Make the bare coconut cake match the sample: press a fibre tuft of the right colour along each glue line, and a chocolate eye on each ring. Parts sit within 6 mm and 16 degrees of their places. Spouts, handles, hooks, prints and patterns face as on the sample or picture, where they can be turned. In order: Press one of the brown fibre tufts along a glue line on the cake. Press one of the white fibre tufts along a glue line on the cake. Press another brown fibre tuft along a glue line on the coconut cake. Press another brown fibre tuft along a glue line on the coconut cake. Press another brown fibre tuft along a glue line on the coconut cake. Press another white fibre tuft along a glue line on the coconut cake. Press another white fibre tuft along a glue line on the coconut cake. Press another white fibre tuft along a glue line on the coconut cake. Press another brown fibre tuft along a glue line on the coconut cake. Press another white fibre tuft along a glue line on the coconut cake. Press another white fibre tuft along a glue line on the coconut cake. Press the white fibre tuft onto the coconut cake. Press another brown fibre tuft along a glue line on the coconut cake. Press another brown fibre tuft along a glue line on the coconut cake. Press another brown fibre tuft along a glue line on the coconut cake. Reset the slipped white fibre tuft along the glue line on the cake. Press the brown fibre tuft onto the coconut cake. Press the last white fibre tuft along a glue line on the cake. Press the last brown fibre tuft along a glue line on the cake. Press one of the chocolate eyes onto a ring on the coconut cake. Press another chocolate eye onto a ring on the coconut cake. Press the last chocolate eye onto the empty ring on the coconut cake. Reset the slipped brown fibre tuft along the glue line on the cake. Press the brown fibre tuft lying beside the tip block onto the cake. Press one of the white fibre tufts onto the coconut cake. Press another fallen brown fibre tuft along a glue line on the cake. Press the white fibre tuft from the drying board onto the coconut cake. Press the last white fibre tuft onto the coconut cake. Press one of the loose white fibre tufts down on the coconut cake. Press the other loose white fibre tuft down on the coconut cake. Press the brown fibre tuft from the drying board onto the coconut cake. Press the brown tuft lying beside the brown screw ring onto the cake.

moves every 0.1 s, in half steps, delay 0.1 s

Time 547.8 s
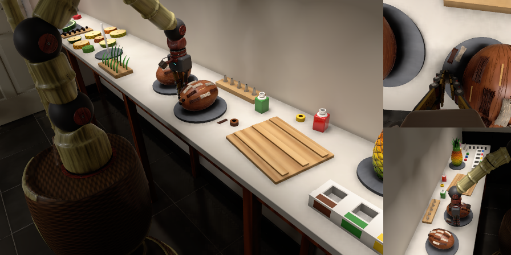C534 R477655544501600498568498427011e423519483

R490442483501490498500
R484428467503486497500
R480422451504482493500
R477420436507478489500
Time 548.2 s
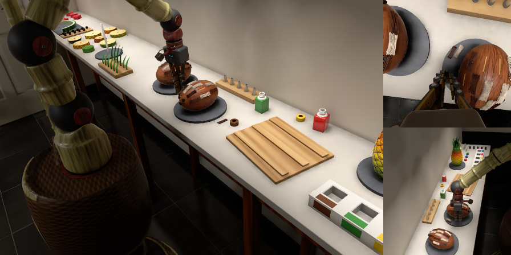C534 R475644541503600500573498432011e416515475

R478424426508474486500
R483432415506472483500
R489442408505470481500
R499456401505470483500
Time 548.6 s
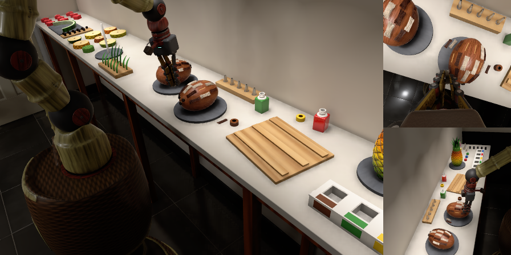C534 R470628525513599508584493447011e397510454

R508470397502470484500
R521484396500468484500
R531496397495468486500
R545510400492468490500
